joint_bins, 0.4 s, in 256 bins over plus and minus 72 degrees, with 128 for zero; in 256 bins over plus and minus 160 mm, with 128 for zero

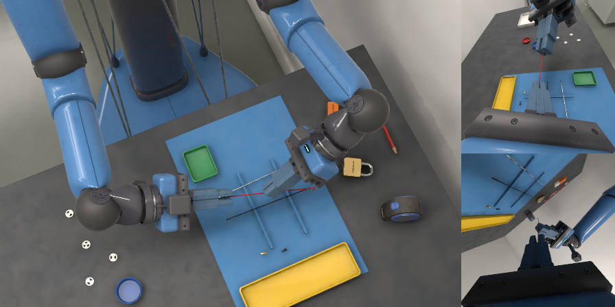R joints 4 4 102 69 -88 -47, 498 -38 1016, 20 92 -34, -86 33 40, 5. L joints 2 9 102 54 -96 88, 513 51 994, 14 -80 -59, -94 8 -33, 1. Torso joints 735. Base. Camera 788 -152 2153, -30 13 -95, 39 92 0

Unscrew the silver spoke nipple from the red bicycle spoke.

128 128 128 128 128 36 0 128 128 128 128 128 128 0 128 128 128 128
